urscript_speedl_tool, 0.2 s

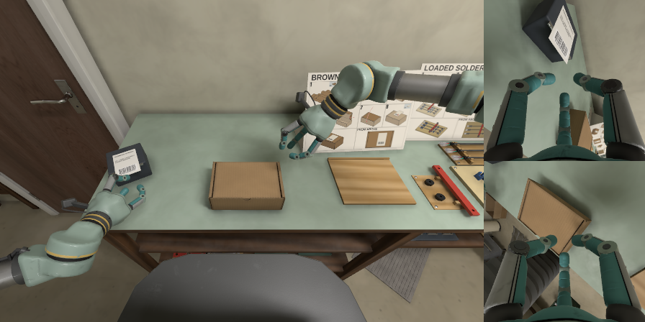R 140 429 425, -50 86 0, 86 50 0, 28, tips 0 -22 146, 19 11 146, -19 11 146. L -330 506 343, -3 41 91, -22 -89 40, 34, tips 0 25 147, 21 -13 146, -22 -12 147. Base. Head 0 49. Camera 1460, 0 75 66, 100 0 0

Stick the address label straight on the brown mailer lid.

speedl(in_tool([0.000, 0.000, 0.000, 0.00, 0.00, 0.00]), a=5) # right
rq_move(206) # right
set_thumb([0.000, 0.000, 0.000]) # right
set_index([0.000, 0.000, 0.000]) # right
set_middle([0.000, 0.000, 0.000]) # right
speedl(in_tool([0.007, -0.003, 0.000, 0.00, 0.00, 0.00]), a=5) # left
rq_move(194) # left
set_thumb([0.000, 0.000, 0.000]) # left
set_index([0.000, 0.000, 0.000]) # left
set_middle([0.000, 0.000, 0.000]) # left
set_base([0.000, 0.000, 0.00])
set_head([0.00, 0.00])
